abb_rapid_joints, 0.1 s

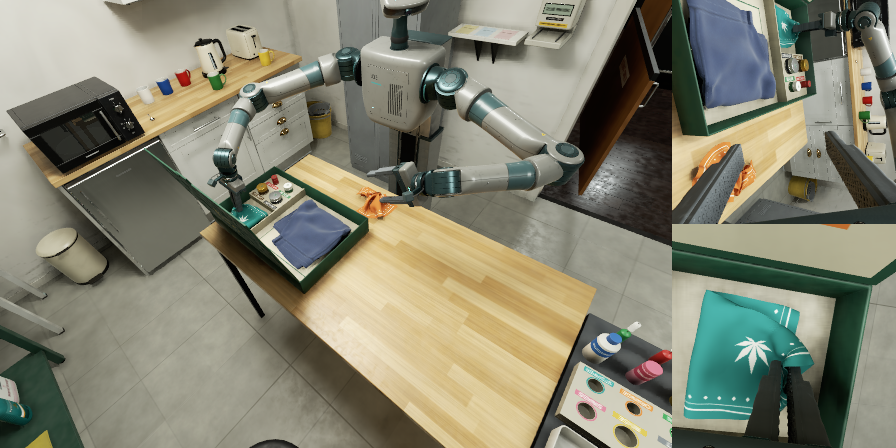R joints 81 39 -95 71 -100 75 -145, 745 -350 49, 11 -7 -99, -1 -100 7, 8. L joints 59 73 -58 116 -47 59 -151, 492 224 275, 0 -87 -50, 0 -50 87, 90. Torso joints 741. Base. Camera 1126 701 978, -45 -51 -74, -66 74 -11
T_ROB_R: MoveAbsJ [81.3,39.1,-95.0,71.5,-100.4,74.8,-145.1], vmax, fine, tool0;
T_ROB_R: g_MoveTo 7.7;
T_ROB_L: MoveAbsJ [59.3,72.7,-57.6,116.2,-47.0,59.5,-150.9], vmax, fine, tool0;
T_ROB_L: g_MoveTo 89.9;
Set_torso [741.0];
Set_base [0.0,0.0,0.0];

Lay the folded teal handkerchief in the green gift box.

T_ROB_R: MoveAbsJ [80.4,41.0,-94.7,75.3,-102.9,71.2,-142.3], vmax, fine, tool0;
T_ROB_R: g_MoveTo 4.8;
